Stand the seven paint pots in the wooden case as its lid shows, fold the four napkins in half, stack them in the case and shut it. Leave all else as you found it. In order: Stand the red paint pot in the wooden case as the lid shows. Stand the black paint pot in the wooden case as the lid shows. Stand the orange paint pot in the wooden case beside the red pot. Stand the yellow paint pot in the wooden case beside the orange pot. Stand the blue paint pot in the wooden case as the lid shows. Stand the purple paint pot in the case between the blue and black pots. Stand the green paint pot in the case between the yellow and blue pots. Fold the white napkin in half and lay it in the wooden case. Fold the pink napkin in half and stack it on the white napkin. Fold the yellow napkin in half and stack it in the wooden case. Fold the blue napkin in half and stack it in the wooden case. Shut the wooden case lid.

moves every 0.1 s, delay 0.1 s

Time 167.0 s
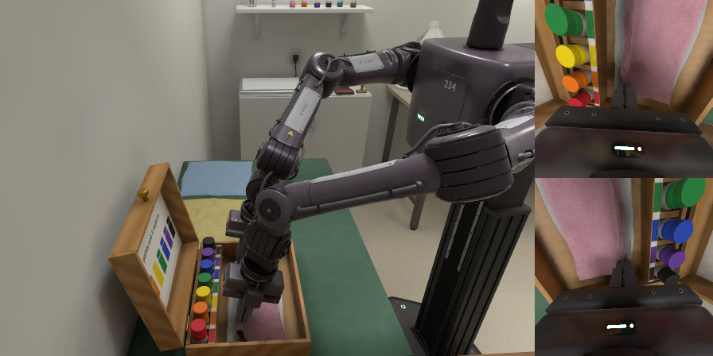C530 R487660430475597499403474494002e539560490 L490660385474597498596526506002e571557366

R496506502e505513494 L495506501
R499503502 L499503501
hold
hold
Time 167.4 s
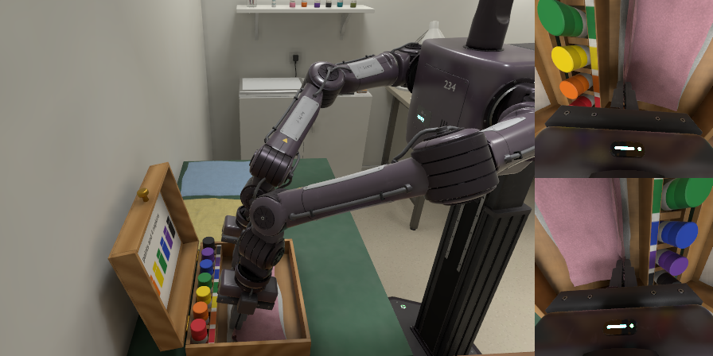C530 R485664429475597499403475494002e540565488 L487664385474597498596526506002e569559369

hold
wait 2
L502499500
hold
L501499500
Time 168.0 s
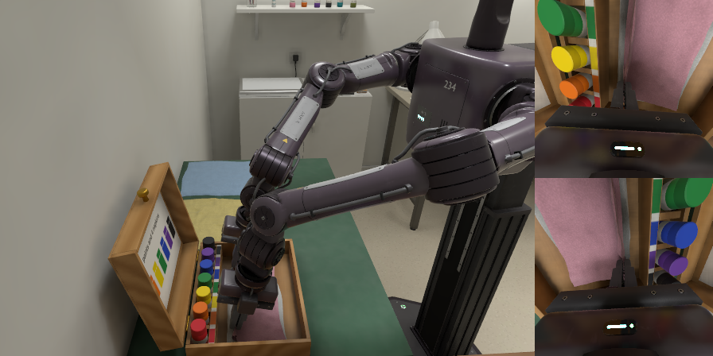C530 R485664429474597499404474494002e540565488 L488664385474597498596526506002e569559368

hold
hold
R501499503500500500528 L501499501500500500528
hold
hold
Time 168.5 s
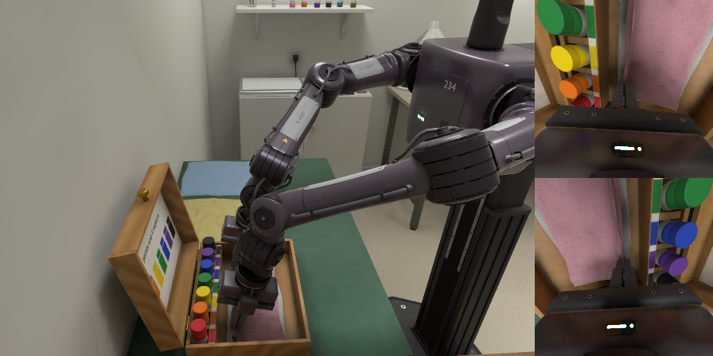C530 R485664429475597498403475494002e540565488 L488664385474597499596526506002e569559368

hold
hold
R502499501
hold
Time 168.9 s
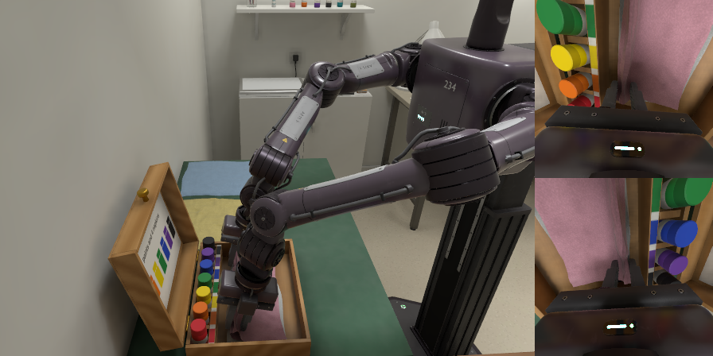C530 R485664430475597499403475494026e540565488 L488664384474597499596526506029e569559368

hold
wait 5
R502500501
hold
R502499502
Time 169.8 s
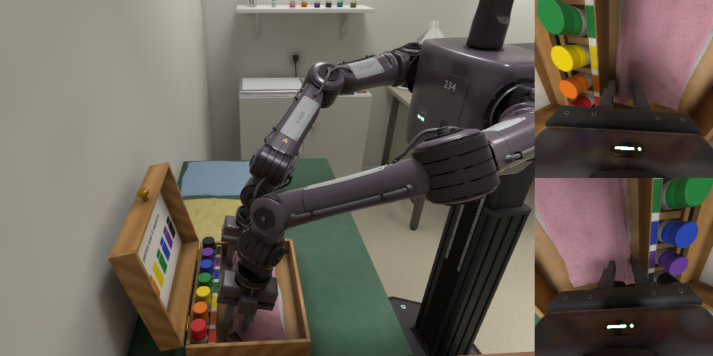C530 R485664429475597499404474494030e540565488 L488664385474597499596526506030e569559368

hold
hold
R501494502 L501494501
R501488502 L501488501
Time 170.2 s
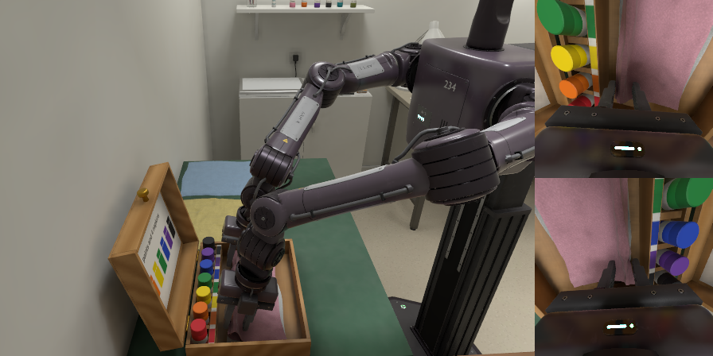C530 R485664429475597499404474494030e540565488 L488664385474597499596526506030e569559368

R500482502 L500482501
R500480501500500500503 L500479501499500500503
R501479504 L501479503
R504481507500500499509 L503481506500500499509
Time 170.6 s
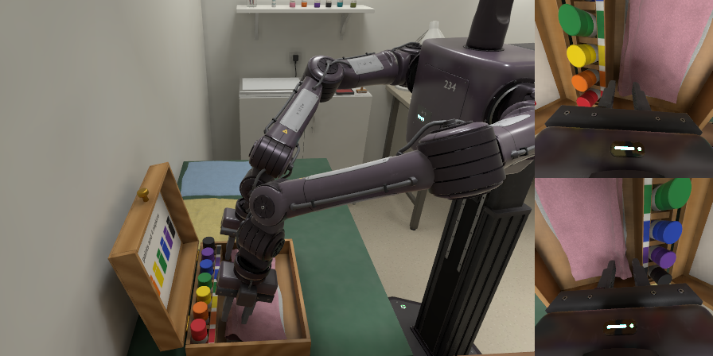C530 R484657430474597499404474494030e539561490 L487657385474597498596526506030e570555367

R508484514500500496500 L508485513500500496500
R514488522500500493515 L513487522500500493507
R518490528500501491500 L517489528500500491500
R520491531500501490506 L519490530501500490506e489493519
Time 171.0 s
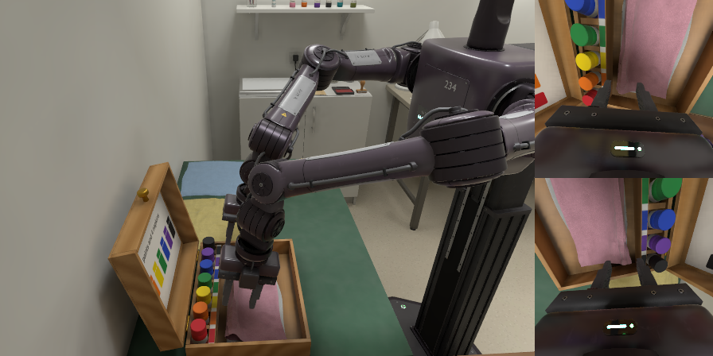C530 R487650435480598499402480494045e536555497 L490650390480598498598520506045e570551369

R520491530500500490500 L520491529501500490500
R520491528500500490503e496493522 L519491528500501490503
R516492524501500492500e498494517 L516493524500501492500
R512495518501500494500e499497512 L512495518500500494500
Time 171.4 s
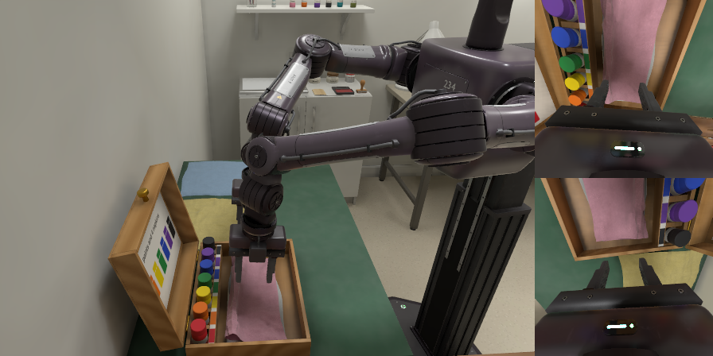C530 R496647448494600499400494495054e533551510 L498646403494600499600506505054e566548376

R508498510e500499504 L508497509
R503498503500500499500
L502499500
hold
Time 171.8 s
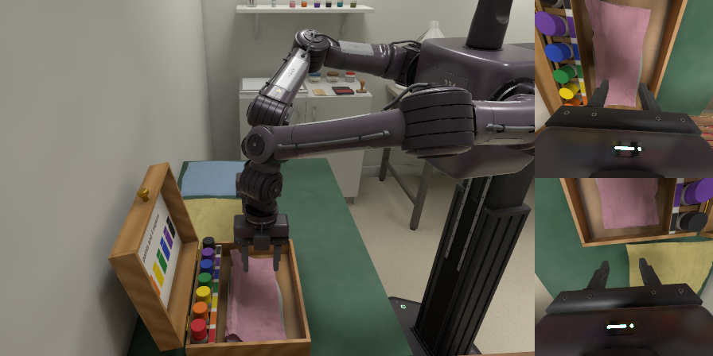C530 R498645453500600500400500494054e533550514 L501645407500600499600500505054e565547378

hold
hold
B500498500
B502491499
B506478498
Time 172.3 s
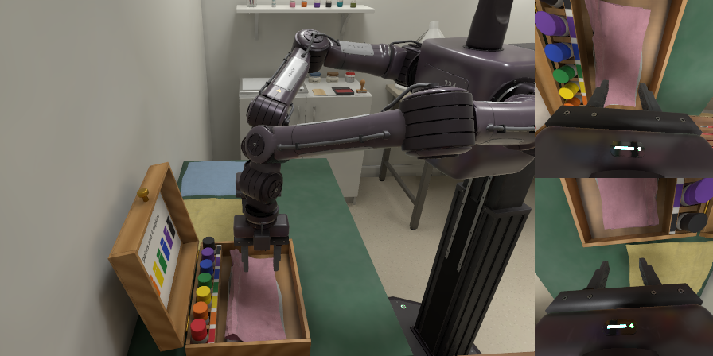C530 R498645453500600500400500494054e533550514 L501645408500600500600500505054e564547379

B510465497
B512454495
B514446494
B515442494
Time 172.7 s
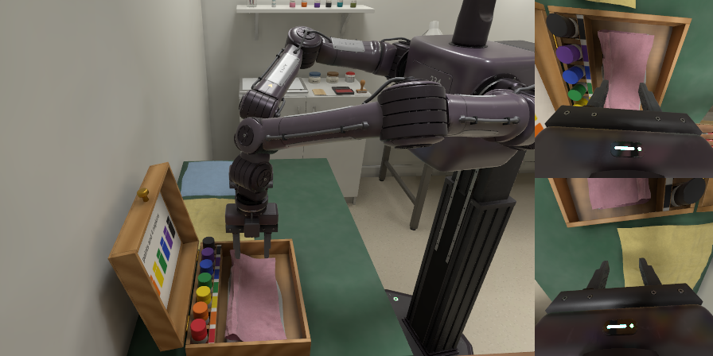C530 R492645466500600500400500495054e527550528 L494645421500600500600500504054e557548393

B515442494
B514446494
B512454495
B510463496
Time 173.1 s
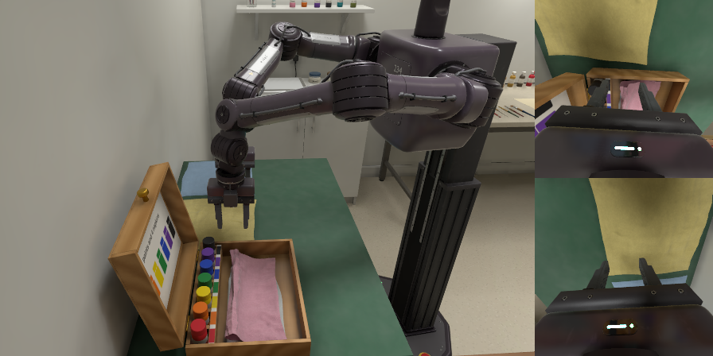C530 R480645493500600500400500497054e516550553 L481645448500600499600500503054e544547417

B507475497
B503488499
hold
hold
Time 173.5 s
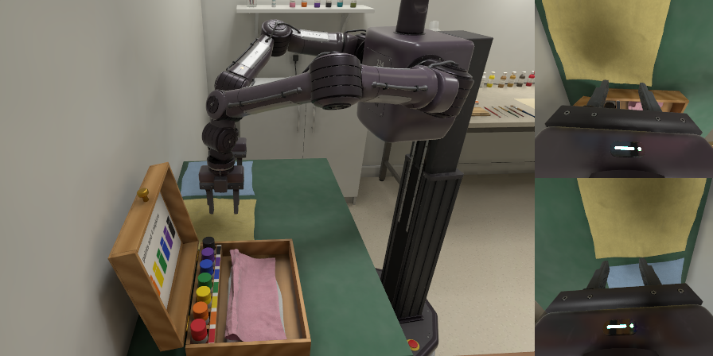C530 R474645506500600499400500498054e511549565 L475645461500600499600500502054e538547428

hold
hold
hold
hold
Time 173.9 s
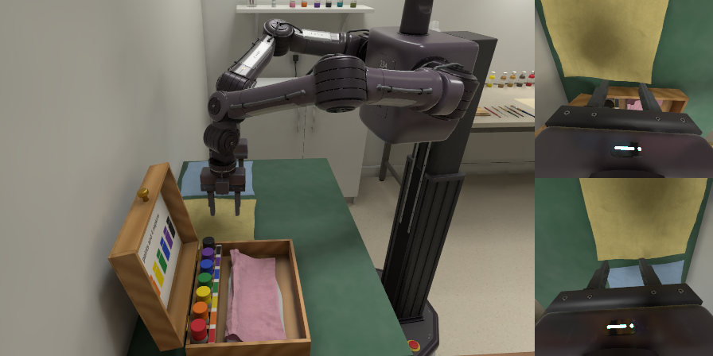C530 R475645504500600500400500498054e511550565 L476645459499600500600501502054e538547428

hold
hold
hold
R498505500 L499505500
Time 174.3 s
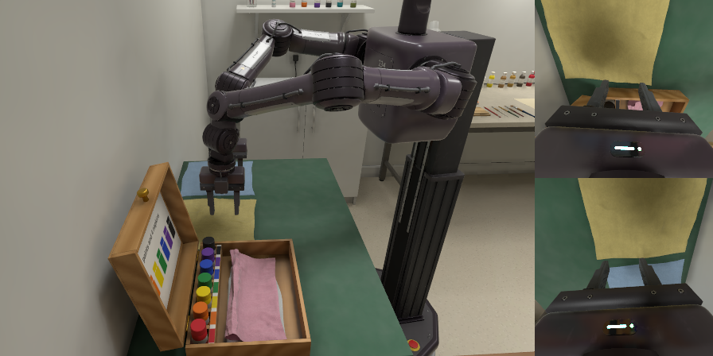C530 R475645505500600500400500498054e511550565 L475645460500600500600500502054e538547428

R495511500 L495511500
R492517500 L491517500
R489520499 L489520499
R488522499 L490522499
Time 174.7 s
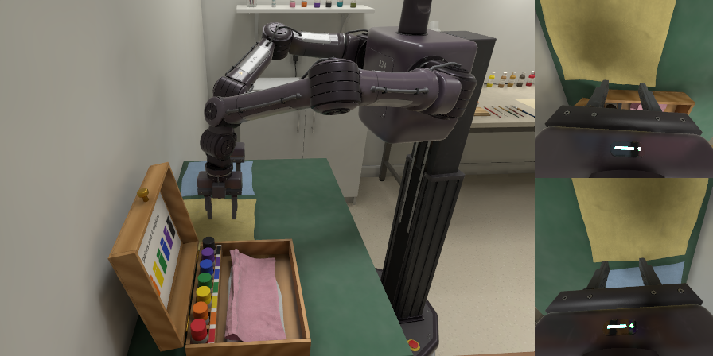C530 R472650505500600500400500498054e511553563 L473650459500600500600500502054e536551431

R489522499 L490522498
R490521499 L490521499
R491520500 L491520499500499500500
R493517500 L493517500
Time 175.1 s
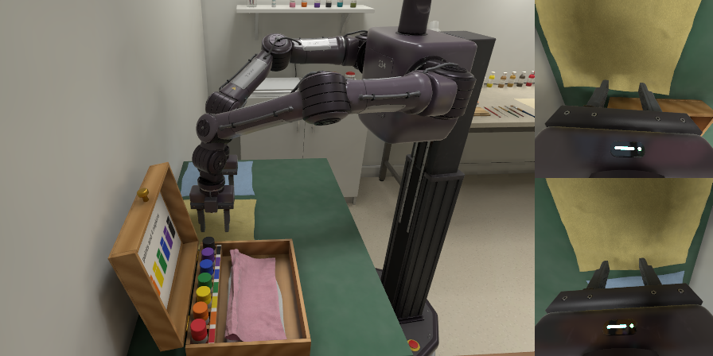C530 R467660504500600500400500498054e512560556 L468660459500600500600500502054e533558437

R496514500 L496513500
R499510501 L499511500
R501509501 L501509500
R501508501 L502508500
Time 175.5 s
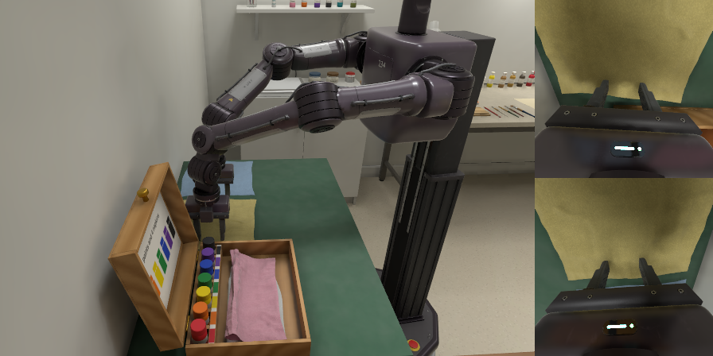C530 R464667503500600500400500498054e513565552 L465667458500600500600500503054e532564443

R502507501 L502507500
R502504501
hold
L502501501
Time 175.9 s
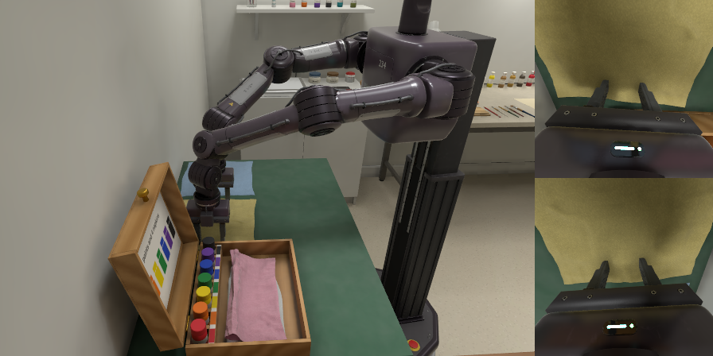C530 R464669503500600500400500498054e513567551 L465669458500600500600500502054e532566444

hold
hold
R502501501500500500492 L502501501500500500492
hold
hold
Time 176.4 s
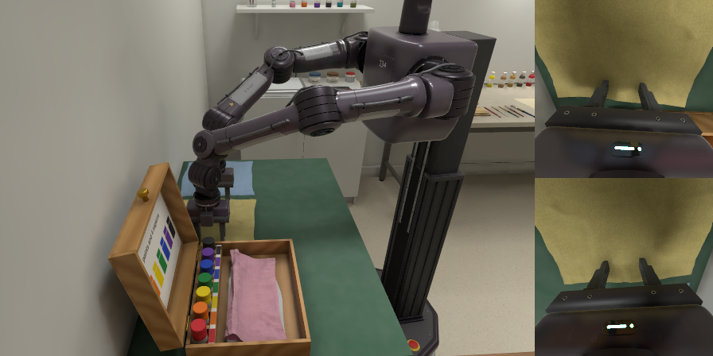C530 R464669503500600500400500498054e513567551 L465669458500600500600500502054e532567444

hold
L502501500500500500492
R501501501500500500492
L502501500500500500492
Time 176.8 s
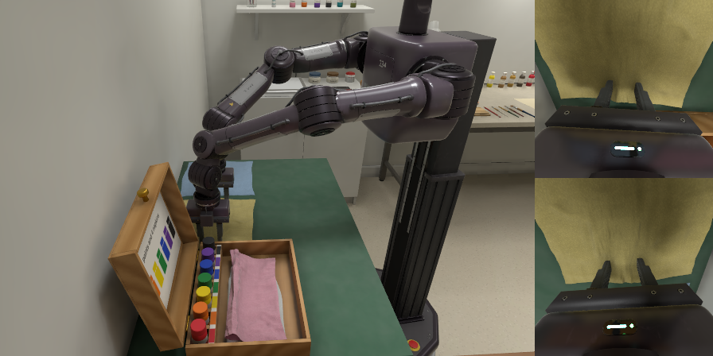C530 R464669503500600500400500498040e513567551 L465669459500600500600500502039e532567444

R502501501500500500492
L503501500500500500492
R502501501500500500492
L503501500500500500492
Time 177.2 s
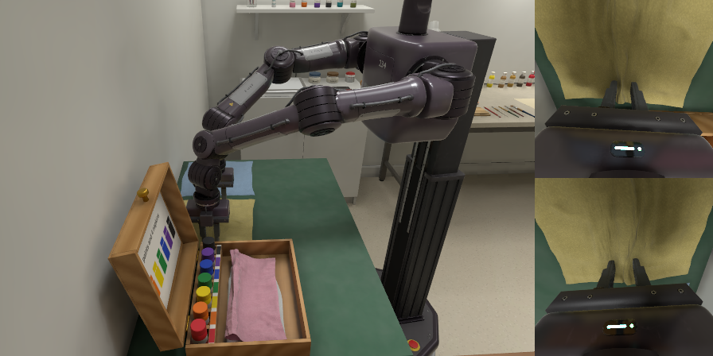C530 R464669503500600500400500498025e513567551 L465669459500600500600500502024e532567444

R502501501500500500492
L503501500500500500493
R502501501500500500493
L502501500500500500497
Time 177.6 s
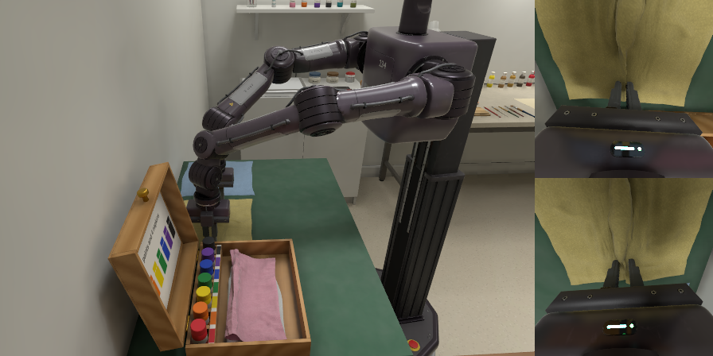C530 R464669503500600500400500498010e513567551 L465669459499600500600501502009e532566443

R502501501500500500497
L503501500500500499497
R501501502500500500497
hold
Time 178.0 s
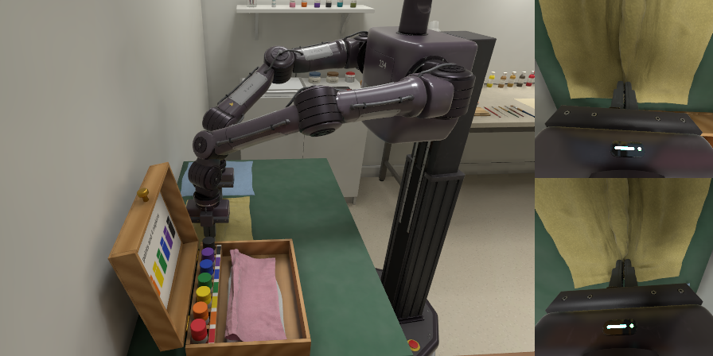C530 R464669503500600500400500498002e513567551 L465669459500600501600500502001e532567444

hold
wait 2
R501497502 L503497500
R501492502 L504492500
R501484502 L503484499
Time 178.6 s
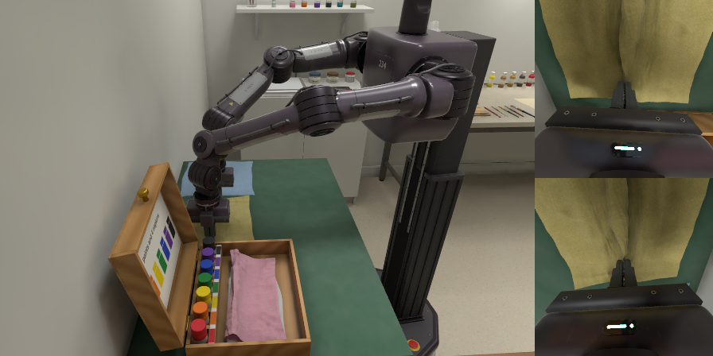C530 R464669503500600500400500498002e513567551 L465669459500600501600500502001e532566443

R503478502 L503478499
R504475502 L503474499
R503475501 L504474500
R502474502e501483499 L503474500
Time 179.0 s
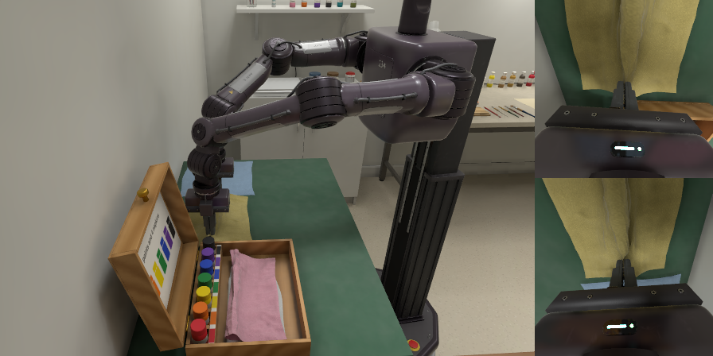C530 R464659503500600500400500498002e512562554 L465659459500600501600500502001e533561440

R503474501e501484499 L503474500
R502474501 L503474500
R503475501 L503474500
R504475502 L504475500
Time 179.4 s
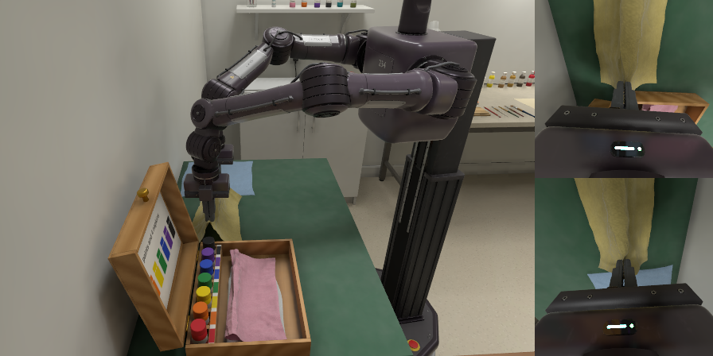C530 R465648503500600500400500498002e512554556 L466648459500600501600500502001e534554437

R505475502 L505475500
R508476501500500502500 L509477500499500502500
R512477502501500504500 L513477501499500504500
R518478502501500505500 L518478501500500505500
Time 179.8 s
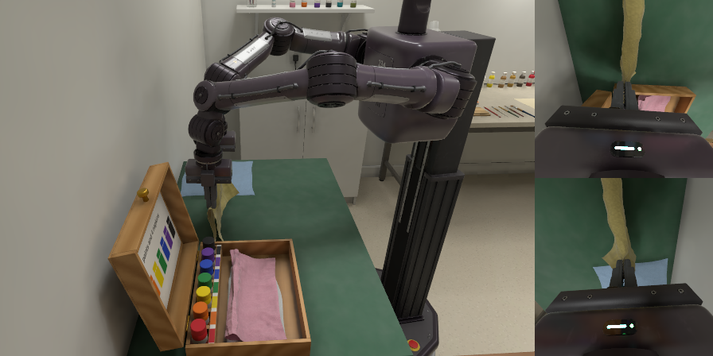C530 R467638503498600500400498498002e512548560 L468638459498600500600502502001e536547433

R522479501500500506500e503483516 L521479500500500506500
R521482501500500506500e505480512 L521482500500500506500
R517485502500500505500e505482507 L518485501500500505500
R512489502500500503500e503490504 L513489501500500503500
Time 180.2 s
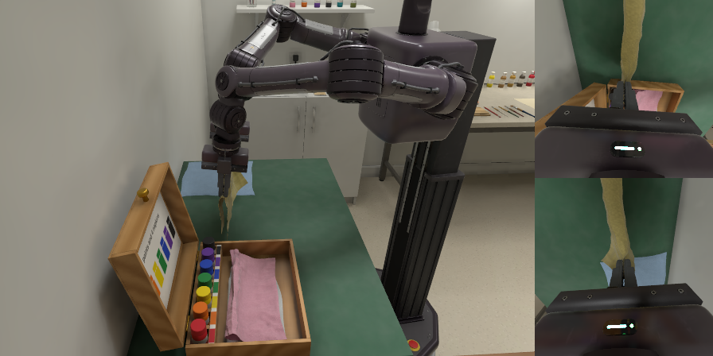C530 R475629504489599500401489498002e513539568 L476629459489599500599511502001e544541421

R508493501500500502500e502495502 L508492501500500502500
R505497501 L504496501
L502498500
R502499501
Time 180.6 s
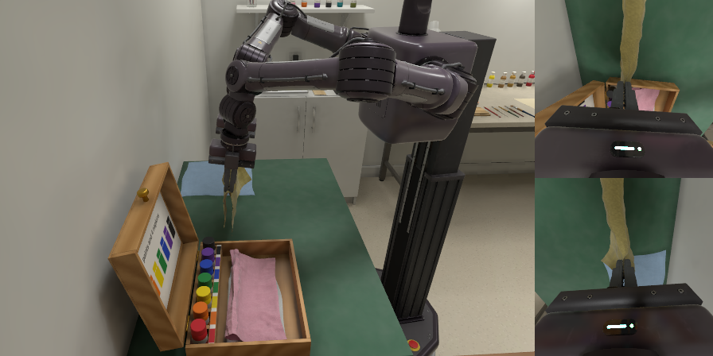C530 R478627504486599500401486498002e515536570 L479627459486599500599514502001e547540417

hold
hold
hold
hold
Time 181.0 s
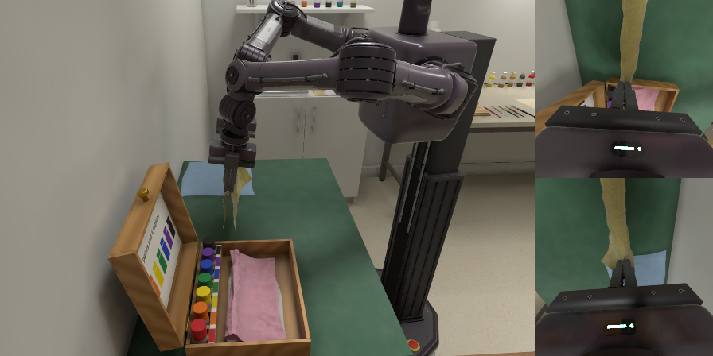C530 R478627504486599499401486498002e515536570 L479627459486599500599514502001e547539417

hold
hold
hold
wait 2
R505499499 L506500498
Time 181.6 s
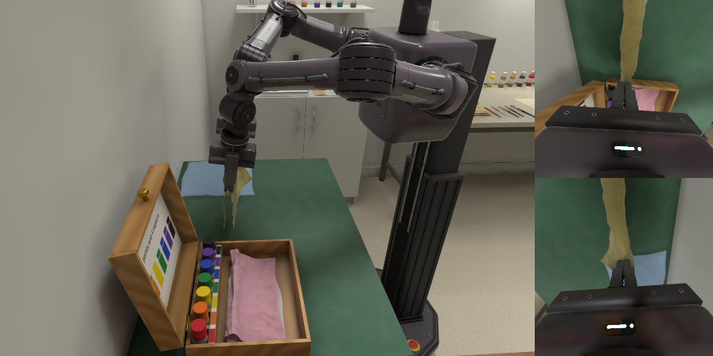C530 R478627504486599500401486498002e515536570 L479627459486599500599514502001e547539417

R510499496 L511499495
R516499492 L516499492
R522499490500500499500 L521499489500500499500
R528499486500500498500e501497488 L528499485500500498500e515494485
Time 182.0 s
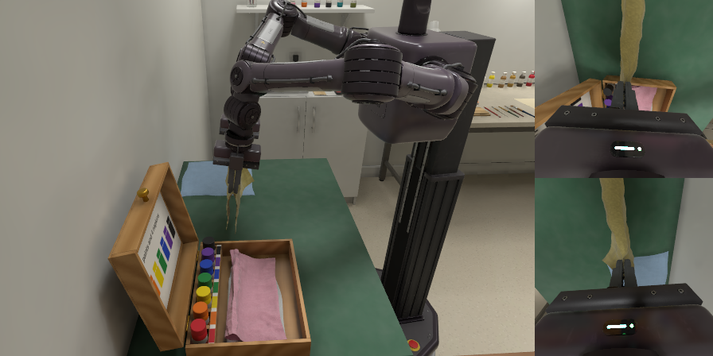C530 R482627502486599499401486498002e515536569 L483627457486599500599514502001e550540413

R532499483500500498500e504491483 L532498483500499498500e520491483
R536499482501500498500e504492482 L536499481499499498500
R538499481500500498500e502499483 L539500480499500498500
R537499481500500498500e502500483 L537499481500500498500
